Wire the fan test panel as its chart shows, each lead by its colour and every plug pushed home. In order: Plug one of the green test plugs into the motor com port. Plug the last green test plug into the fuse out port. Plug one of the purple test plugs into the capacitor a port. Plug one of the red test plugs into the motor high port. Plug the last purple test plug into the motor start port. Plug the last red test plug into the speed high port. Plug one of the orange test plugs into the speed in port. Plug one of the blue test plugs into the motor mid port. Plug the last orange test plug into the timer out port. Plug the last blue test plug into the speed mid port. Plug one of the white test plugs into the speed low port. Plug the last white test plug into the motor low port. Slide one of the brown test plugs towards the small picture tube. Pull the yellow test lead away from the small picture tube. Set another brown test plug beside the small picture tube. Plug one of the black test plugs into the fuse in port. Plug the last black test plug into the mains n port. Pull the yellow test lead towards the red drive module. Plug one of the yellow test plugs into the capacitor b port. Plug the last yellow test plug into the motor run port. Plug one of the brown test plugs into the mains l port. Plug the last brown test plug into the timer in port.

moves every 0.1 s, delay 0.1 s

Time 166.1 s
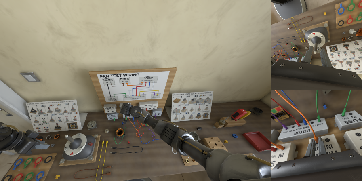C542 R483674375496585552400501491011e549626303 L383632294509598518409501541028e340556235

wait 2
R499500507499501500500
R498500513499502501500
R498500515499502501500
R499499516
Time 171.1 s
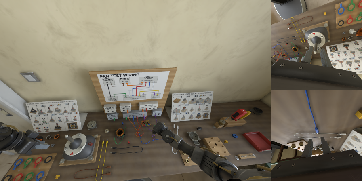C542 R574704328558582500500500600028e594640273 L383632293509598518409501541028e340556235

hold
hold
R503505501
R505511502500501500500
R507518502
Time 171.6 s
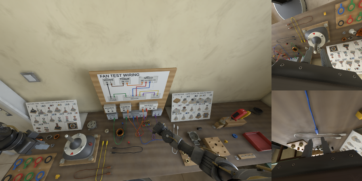C542 R575704329558582500500500600028e593640273 L383632294509598518409501541028e340556235

R506522503
R505521502
R502517501
R501510500
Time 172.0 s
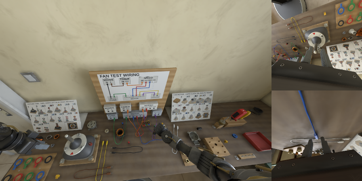C542 R577713330558582499501501600028e591641273 L383632293509598518409501541028e340556235

R500505500
hold
hold
R500500500501501500472
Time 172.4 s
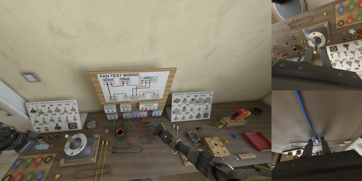C542 R577715330558582499501501600028e589642273 L383632294509598518409501541028e340556235

hold
R500500500500500500500
hold
hold
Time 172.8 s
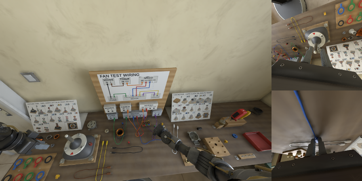C542 R577716330558582499501500600011e589642273 L383632294509598518409501541028e340556235

hold
R500494501500497501500
R499487501499492501500
R497478499498485502500
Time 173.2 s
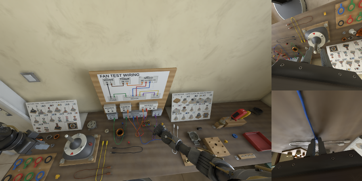C542 R577714330557582501498500600011e590642273 L383632293509598518409501541028e340556235

R494471498498480502500
R489467498500477502500
R484466499501475502500
R482465501503474501500
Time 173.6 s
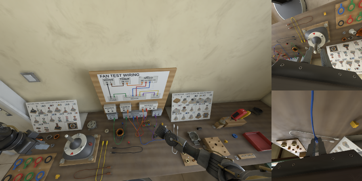C542 R573702330552584516470501595011e600639271 L383632294509598518409501541028e340556235

R482465505505474501500
R481465510507475500500
R480466514508475500500
R479468517509476499500
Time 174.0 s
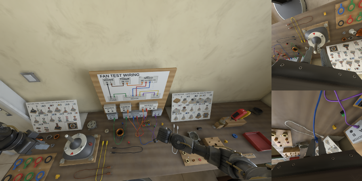C542 R566688332542582540438494578011e610632275 L383632294509598518409501541028e340556235

R478469520510476499500
R477472524511477498500
R476474528511477498500
R474477532509477497500
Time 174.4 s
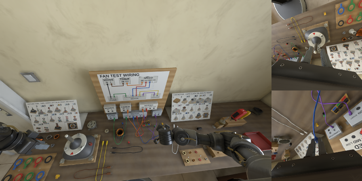C542 R557676341526573563415486551011e616619290 L383632294509598518409500541028e340556235

R474480536505478496500
R475486538500478495500
R476492540496478494500e492496509
R478495540492479493500e485508505
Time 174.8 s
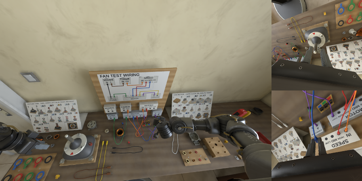C542 R547669355509569572403490522011e614606305 L383632293509598518409501541028e340555235

R480496538489481494500
R483497531488484495500
R485494524489488496500
R488491516493493498500
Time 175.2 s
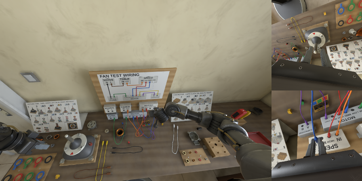C542 R538667370497578562400499497011e606608309 L383632293509598518409500541028e340556235

R492491509496496499500
R496493504
R499495502
R500498500
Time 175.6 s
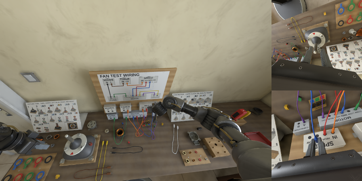C542 R535664373495582558400500492011e601607313 L383632294509598518409501541028e340556235

hold
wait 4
R500500499
hold
hold
